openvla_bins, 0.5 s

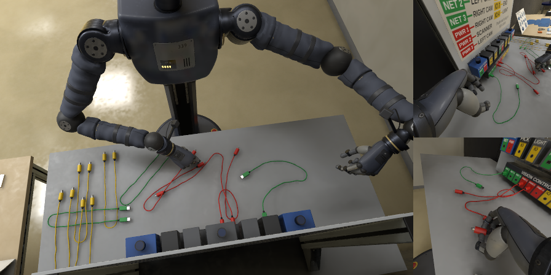R -61 80 1157, 26 8 96, 77 59 -26, 3, tips 18 33 106, 18 59 108, 6 43 68, -10 40 61, -21 40 55. L 442 77 858, -42 15 90, 49 -79 36, 15, tips 15 -25 124, 15 -68 125, 7 -43 74, -10 -40 66, -22 -39 60. Base. Camera 1108, 1 -41 -91

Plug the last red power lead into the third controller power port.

128 120 111 128 128 128 1 128 128 128 128 128 128 128 129 125 127 129 126 128 129 126 128 128 128 128 128 128 41 128 128 128 128 128 128 128 128 128 128 128 128 128 128 128 128 128 128
